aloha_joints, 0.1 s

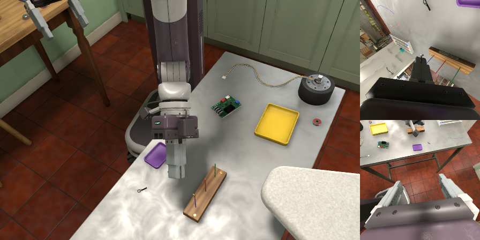R joints -5 5 41 123 112 36 1, 374 -37 252, 33 57 -75, 94 -29 18, 94. L joints 14 53 37 80 8 -43 44, 582 345 98, 74 29 -61, -66 49 -57, 3. Torso joints 790. Camera 860 522 673, -56 -30 -77, -39 92 -8
[0.252, 0.921, 0.646, 1.399, 0.139, -0.743, 0.776, 0.03, -0.096, 0.082, 0.712, 2.141, 1.955, 0.622, 0.010, 1.00, 0.790]

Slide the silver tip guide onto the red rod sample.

[0.220, 0.924, 0.695, 1.391, 0.261, -0.888, 1.058, 0.06, -0.095, 0.081, 0.712, 2.141, 1.955, 0.622, 0.009, 1.00, 0.790]
